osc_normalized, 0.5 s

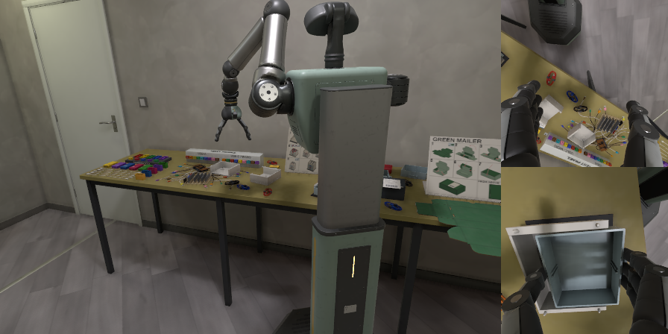R 362 -149 52, 0 1 -100, -69 72 0, 108, tips 0 -65 145, 23 61 146, 0 61 146, -23 61 146. L 403 329 337, 0 1 -100, 0 100 1, 126, tips 0 76 145, 23 -74 147, 0 -74 147, -23 -74 147. Base. Camera -979 451 659, 94 -13 -32, -16 -99 -4

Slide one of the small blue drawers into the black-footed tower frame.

[0.000, -0.002, -0.006, 0.000, 0.000, 0.000, -0.74, 0.000, -0.063, -0.010, 0.000, 0.041, -0.003, 0.000, 0.035, -0.004, 0.000, 0.035, -0.004, 0.000, 0.000, 0.000, 0.000, 0.000, 0.000, -1.00, 0.000, 0.000, 0.000, 0.000, 0.000, 0.000, 0.000, 0.000, 0.000, 0.000, 0.000, 0.000, 0.000, 0.000, 0.000]
